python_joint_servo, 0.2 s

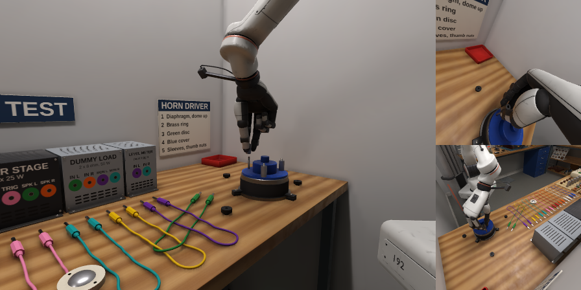R joints 46 13 111 -62 60 80, 359 -474 935, 0 0 -100, -40 -91 0, 6, tips 22 51 177, 34 77 178, 9 79 178, -14 58 86, -31 57 77. Torso joints 465. Base. Camera 422 260 1038, 4 -99 -14, -100 -4 0
arm.servo_j([0.801, 0.220, 1.939, -1.078, 1.040, 1.396])
arm.gripper.move(0.006)
arm.move_thumb(0.022, 0.051, 0.177)
arm.move_index(0.034, 0.077, 0.178)
arm.move_middle(0.009, 0.079, 0.178)
arm.move_ring(-0.014, 0.058, 0.086)
arm.move_little(-0.031, 0.057, 0.077)
torso.move(0.465)
base.move(0.000, 0.000, 0.000)

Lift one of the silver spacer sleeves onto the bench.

arm.servo_j([0.844, 0.279, 1.841, -1.058, 1.045, 1.326])
arm.gripper.move(0.000)
arm.move_thumb(0.022, 0.056, 0.175)
arm.move_index(0.033, 0.076, 0.178)
arm.move_middle(0.009, 0.077, 0.177)
arm.move_little(-0.030, 0.057, 0.077)
